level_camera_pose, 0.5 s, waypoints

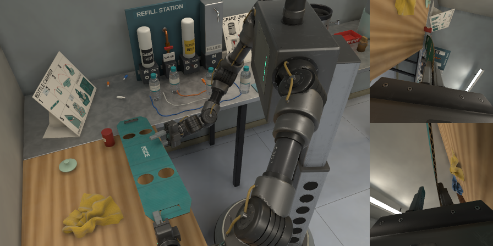R -186 1001 1013, -83 -6 -56, 8 97 -23, 34. L -137 922 595, -33 19 92, -6 -98 18, 2. Base. Camera 1144, -3 66 75, 100 5 0
R454750503417494444508597477034 L466730399467519592494402518002 B500500500

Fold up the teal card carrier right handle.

R444739531419497441504599489030 L466726399467512594497401512000
